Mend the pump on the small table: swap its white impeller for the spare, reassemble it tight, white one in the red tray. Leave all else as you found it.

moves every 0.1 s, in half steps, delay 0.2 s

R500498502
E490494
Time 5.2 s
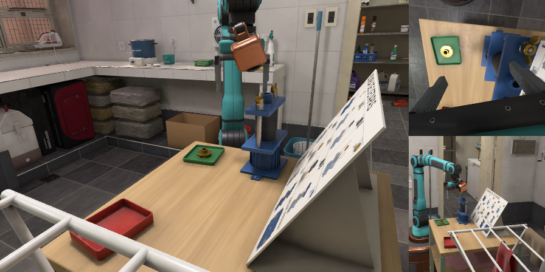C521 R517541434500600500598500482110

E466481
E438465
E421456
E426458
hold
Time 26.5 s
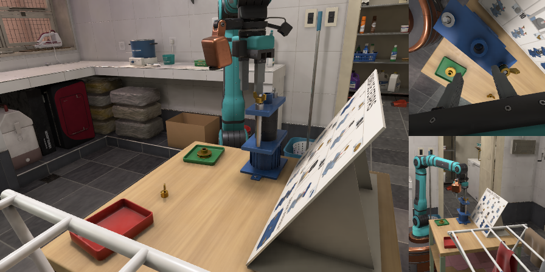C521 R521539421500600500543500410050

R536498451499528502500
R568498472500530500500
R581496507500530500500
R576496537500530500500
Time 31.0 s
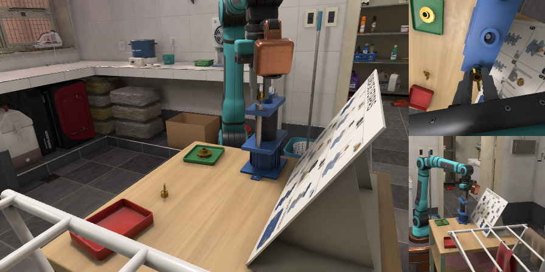C521 R524540409500600500599500515017

hold
hold
hold
R499478502
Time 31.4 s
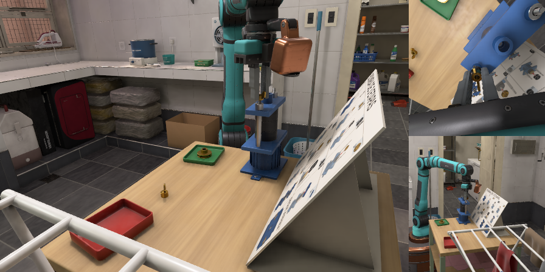C521 R524540409500600500590500544017

R496460498
R484458483500504500500
R467478466500506500500
R446514441500512500500
R429542425500514500500
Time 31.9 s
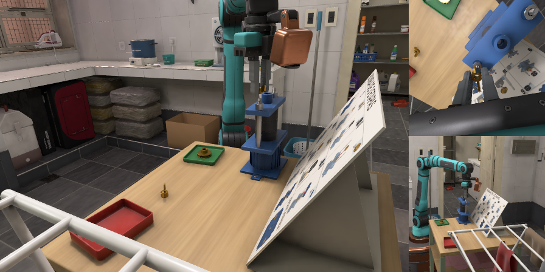C521 R524535408500600499590500544017

R420566414500520500500
R418580411500522500500
R422590414500526500500
R423596418499526502500
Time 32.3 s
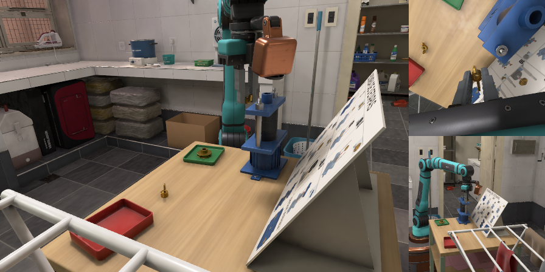C521 R515539398500600500593500538017

R427602423499526502500
R430606426498526501500
R437612431498526500500
R442618437498524500500
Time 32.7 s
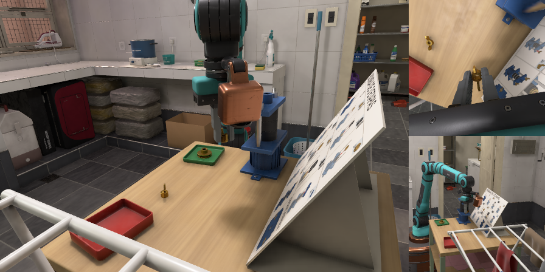C521 R500557382500600501598500521017

R454620449500520500500
R465616464500516502500
R481596481
R492570494498506502500
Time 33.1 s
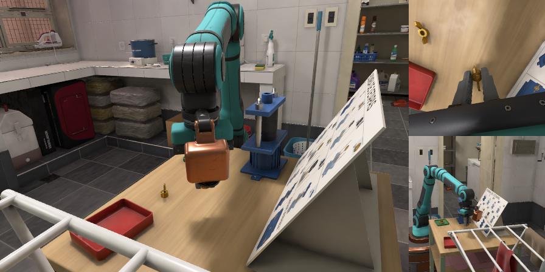C521 R490577370501600500600499507017

R500538500
hold
hold
hold
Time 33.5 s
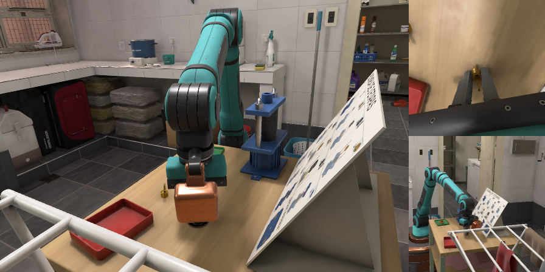C521 R487591367500600500600500502017

hold
hold
R500498502500500500517
hold
hold
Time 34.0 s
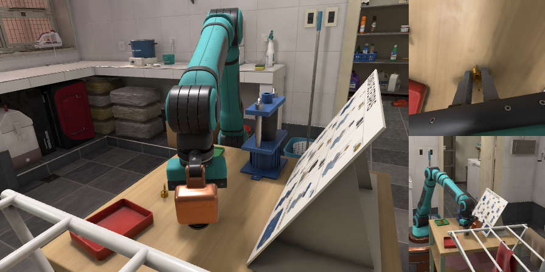C521 R487592368500600500600500502017

hold
R500484502
R500462500
R502426504500504500500
R506392508500508500500
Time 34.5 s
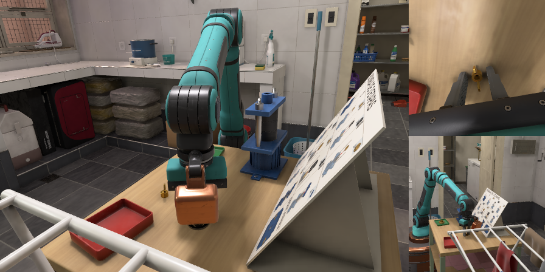C521 R487592368500600500600500502034

R514368516500514500500
R524358526500518500500
R533358537500522500503
R542364548500526500500
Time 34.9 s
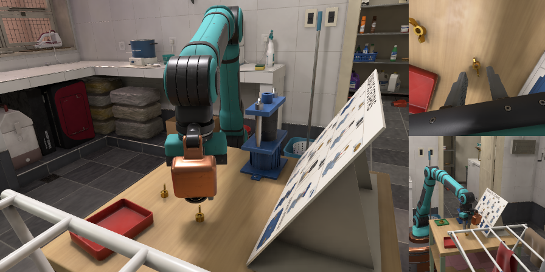C521 R488576368500600500600500498034

R551370560500528500500
R559380570500528500500
R568388578500528500500
R575400585500528500500
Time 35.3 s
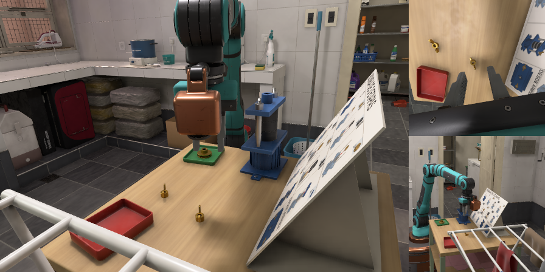C521 R495553376500600500599500484037

R581414593501528498500
R589432601501526498500
R588460603502524499500
R585494596500520500500
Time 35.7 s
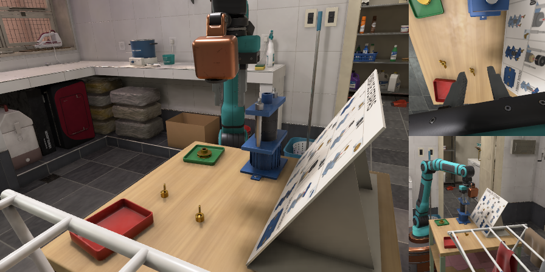C521 R505537387500600499595500469037

R568532577500516500500
R544562552500512500500
R522572527502508499500
R508568511
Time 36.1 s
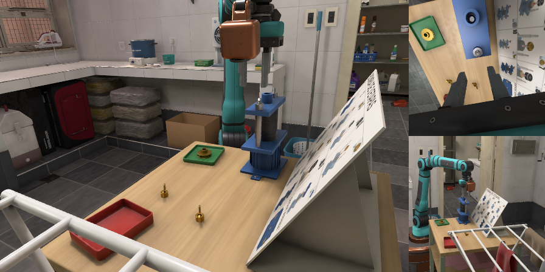C521 R521533406500600500589500455037

R502548504
R500524504
hold
hold
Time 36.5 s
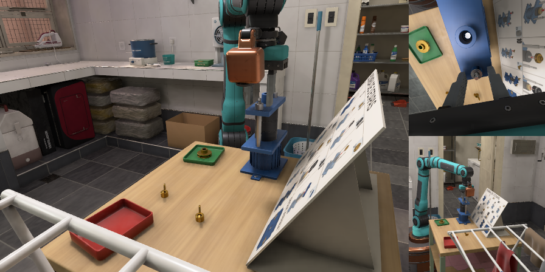C521 R524545409500600501588500452037

R499498503
hold
R499498503500500500463
hold
hold
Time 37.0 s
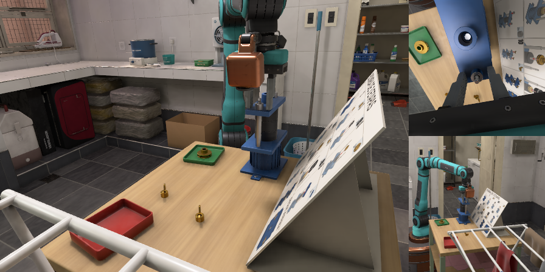C521 R524546409500600500588500452037

hold
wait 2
R500484500
R500460500
R498440501497500499500
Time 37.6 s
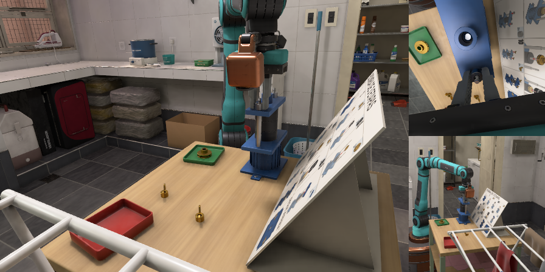C521 R524546409500600501588500452019

R498430501
R485448492
R464478476
R438516456
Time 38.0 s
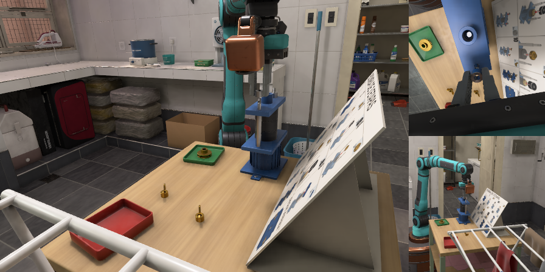C521 R524538409500600500588500452019

R413544440
R401564431
R395574427
R396582427
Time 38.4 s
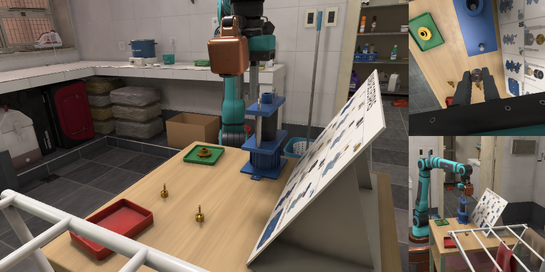C521 R514539401501600500588499452019

R398586430
R401592431
R405596433
R409602438
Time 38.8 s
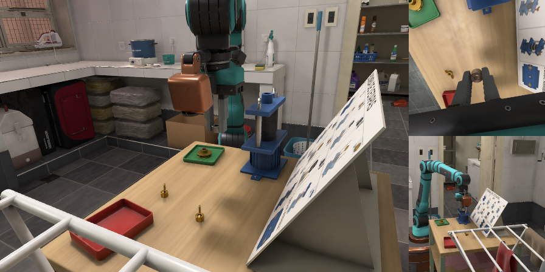C521 R496554388501600500588499452019

R416610441
R428616451
R444620460
R463608474
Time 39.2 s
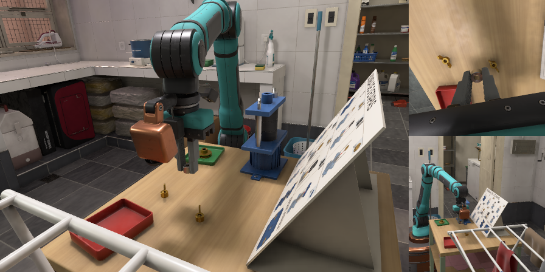C521 R480572377501600500588499452019

R482584487
R494554497
R500524500
hold
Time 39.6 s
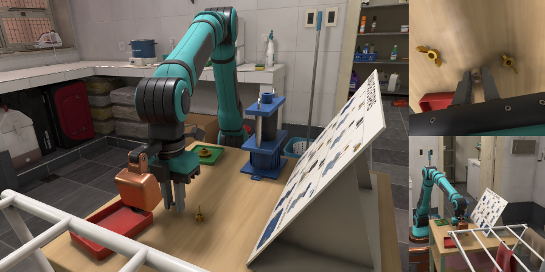C521 R474590373501600500588499452019

hold
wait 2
R501500502500500500517
hold
hold
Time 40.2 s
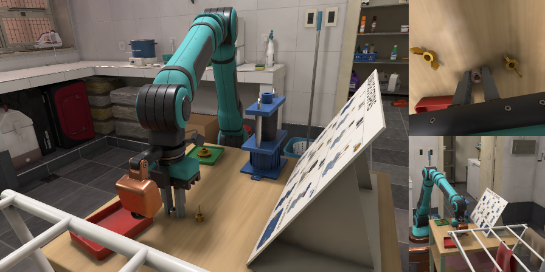C521 R474592373500600500588500452019

R501496502
R501482502
R501458502
R510426510
R525394525
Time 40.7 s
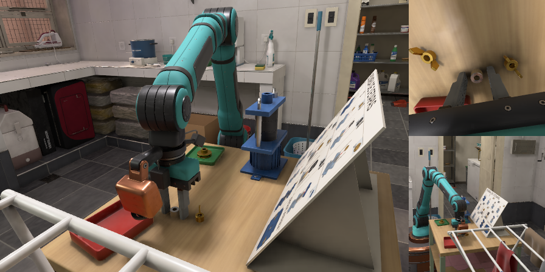C521 R474592373500600500588500452036

R544376544
R559372559
R569376567
R573382572
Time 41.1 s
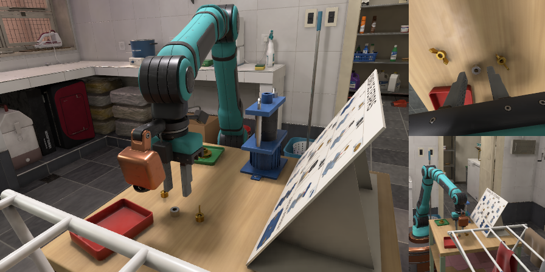C521 R477577376500600499588499452036

R578386576
R580390580
R584394584502500499503
R585398586
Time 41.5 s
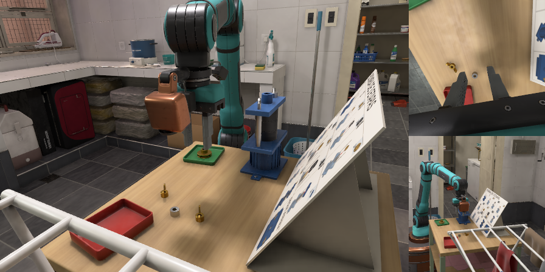C521 R489556387500600499588500452036

R589404588
R591408592
R594416594
R598422597
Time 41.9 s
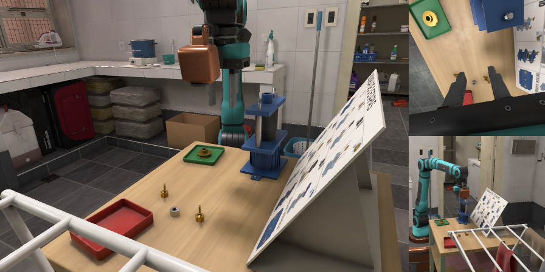C521 R502541400500600500588500452039

R602436599
R606454604
R600488600
R590528590
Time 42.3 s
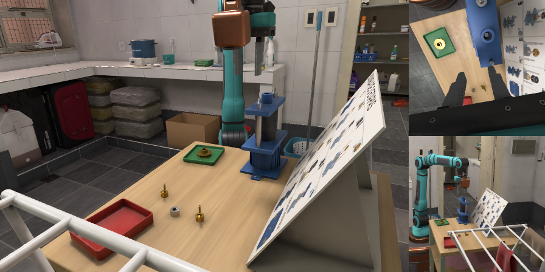C521 R518527416500600500588500452039

R569572569
R544604544
R524610523
R507592510
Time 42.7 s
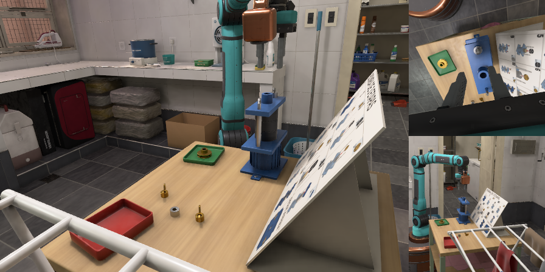C521 R535526432500600500588500452039

R502558504
R499528503
hold
hold
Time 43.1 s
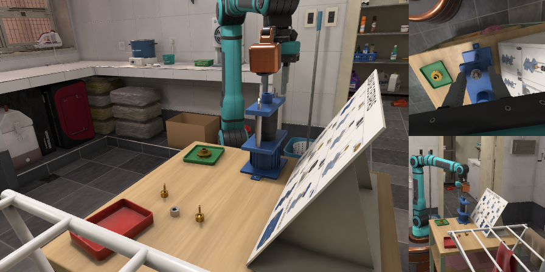C521 R539543436500600500588500452039

hold
R499498503498500501461
hold
hold
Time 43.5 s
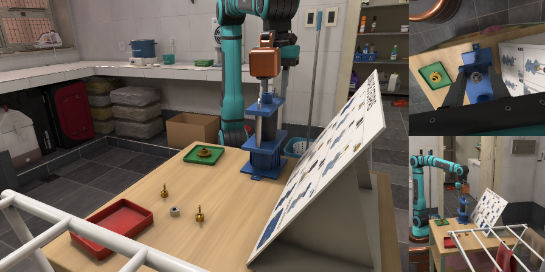C521 R539546436500600500588500452039

hold
R500492500
R500472500
R498448501
R498432501
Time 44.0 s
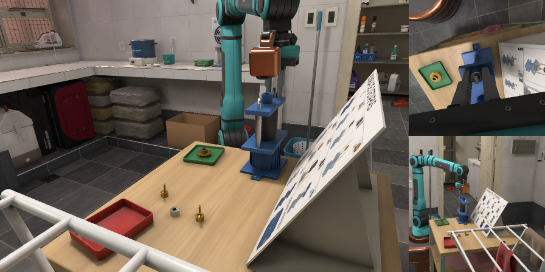C521 R539546436500600499588500452019

R495430498
R475444484
R449460464
R416474441
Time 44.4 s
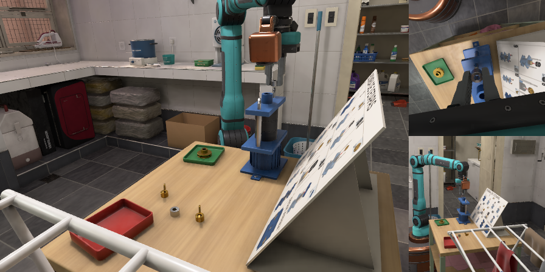C521 R539536436500600499588500452019

R394484423
R381492415
R377500412
R377510412
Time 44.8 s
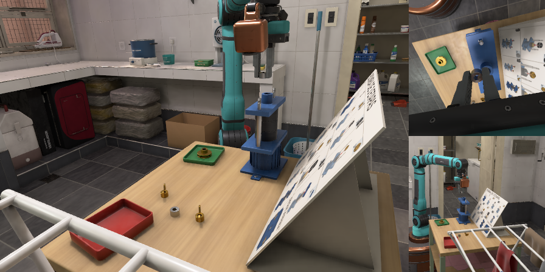C521 R527531427500600500588499452019

R377520412
R378530414
R380540413
R384552417
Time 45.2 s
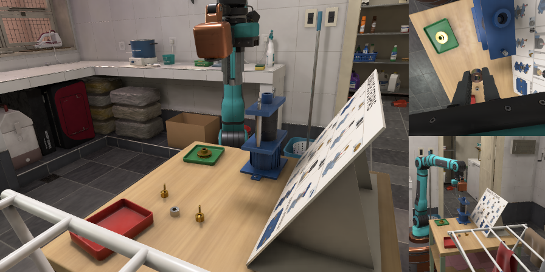C521 R507532412501600500588499452019

R390564419
R397580424
R404592429
R415608439
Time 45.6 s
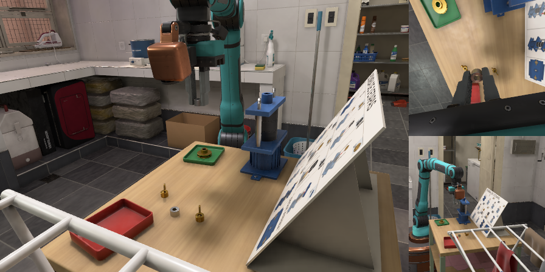C521 R487541397501600500588499452019

R427620446
R443632458
R457638467
R471636480
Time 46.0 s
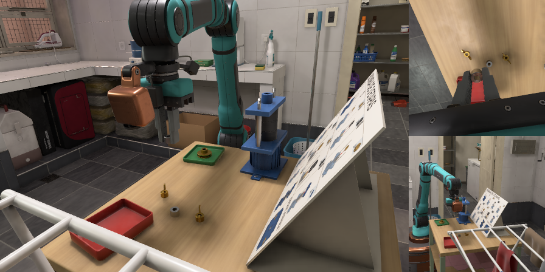C521 R471558385500600500588499452019

R483628489
R493600495
R499572498
R503538501
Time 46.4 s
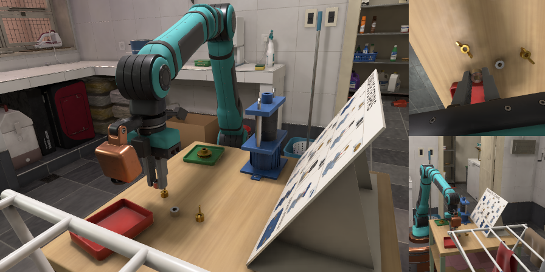C521 R465582380500600500588500452019

hold
hold
hold
hold
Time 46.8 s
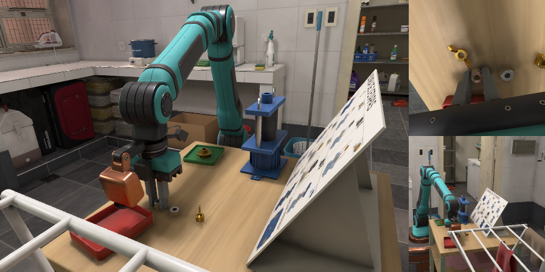C521 R464592380500600499588500452019

hold
hold
R503496501
hold
hold
R501496502500502500517
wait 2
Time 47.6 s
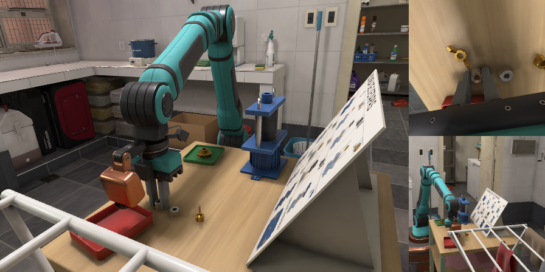C521 R465592380500600499588500452019

hold
R501484502
R501462502
R510430506
R522402515
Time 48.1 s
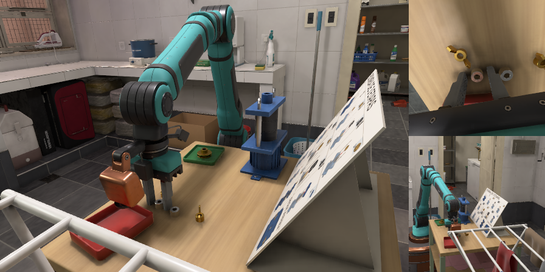C521 R465591380500600500587500452036

R543384529500500500503
R563378540
R581386551500500500513
R592392559
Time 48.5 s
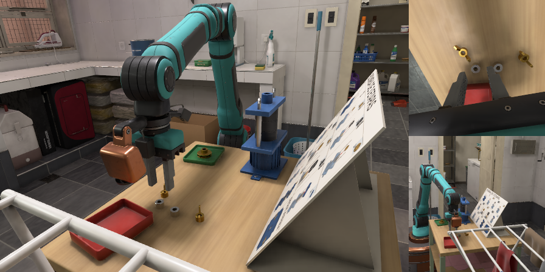C521 R468577382500600499588500452039

R598400562500500500516
R602404565
R606410567502500499508
R607414569
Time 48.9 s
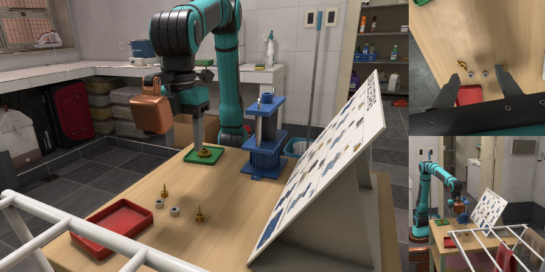C521 R482558391500600499588500452068

R609420572
R613426572
R617434575
R620442576
